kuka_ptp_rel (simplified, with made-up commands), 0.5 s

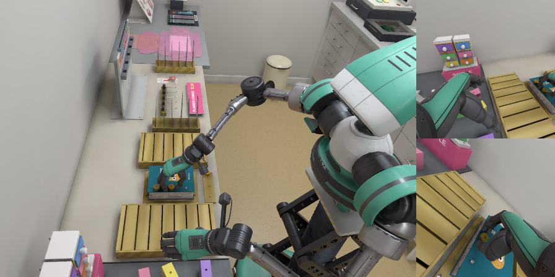R joints 69 52 -84 100 38 -55 60, 558 -188 35, 4 0 -100, 100 5 4, 27, tips 21 28 122, 21 71 127, 6 69 125, -10 40 65, -21 39 59. L joints 31 24 -14 108 44 -78 37, 547 115 171, 1 -56 -83, -100 0 -1, 96, tips 15 12 123, 21 -106 124, 4 -106 125, -13 -107 122, -28 -104 102. Torso joints 299. Base. Camera 640 632 1001, -18 -73 -65, -98 16 9

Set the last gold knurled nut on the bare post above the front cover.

R: PTP_REL {A1 1.99, A2 8.43, A3 1.02, A4 7.07, A5 10.09, A6 2.41, A7 -13.13}
R: GRIP(30.2)
R: SET_thumb({thumb_x -1.8, thumb_y 3.3, thumb_z 0.7})
R: SET_index({index_x 0.4, index_y -3.0, index_z -1.2})
R: SET_middle({middle_x -0.2, middle_y -0.9, middle_z 0.4})
L: PTP_REL {A1 -0.12, A2 0.06, A3 0.06, A4 0.25, A5 0.00, A6 -0.05, A7 0.07}
SET_base({forward 0.1, left -0.2, turn_left -0.02})
